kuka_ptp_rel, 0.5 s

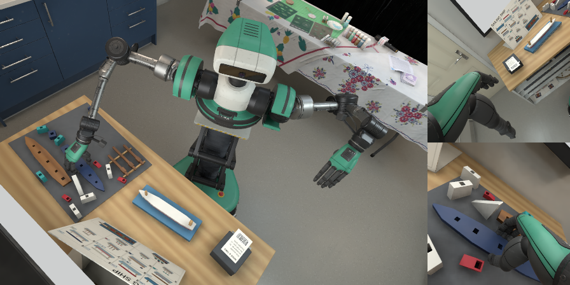R joints 45 100 -69 102 61 -26 54, 429 -545 21, 4 7 -100, 91 -42 0, 42, tips 16 18 124, 21 75 125, 4 75 125, -13 74 121, -28 72 110. L joints 92 118 -50 120 124 -84 -18, 297 412 364, 0 0 -100, -87 49 1, 96, tips 15 12 123, 21 -106 124, 4 -106 125, -13 -107 122, -28 -104 102. Torso joints 244. Base. Camera 894 -8 1146, -59 -1 -81, -25 95 17

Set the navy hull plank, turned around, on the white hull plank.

R: PTP_REL {A1 0.64, A2 2.45, A3 2.21, A4 1.92, A5 4.36, A6 -2.15, A7 -3.33}
R: GRIP(26.8)
R: SET_ring({ring_x -0.2, ring_y -1.4, ring_z 0.1})
R: SET_little({little_x -0.1, little_y -1.8, little_z 0.0})
